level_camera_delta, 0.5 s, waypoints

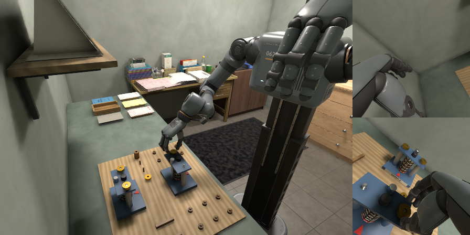R -9 522 669, -1 100 0, -89 -1 -45, 31, tips 17 23 123, 26 70 125, 6 70 124, -13 40 66. L 192 88 297, 0 100 0, 76 0 65, 96, tips 17 13 122, 29 -106 123, 6 -107 125, -18 -107 121. Base. Camera 674, 1 48 88, 100 -1 0

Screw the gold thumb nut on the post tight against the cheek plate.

R501508497499408500500t500500500i500500500m500500500r500500500 L500501499 B500500500
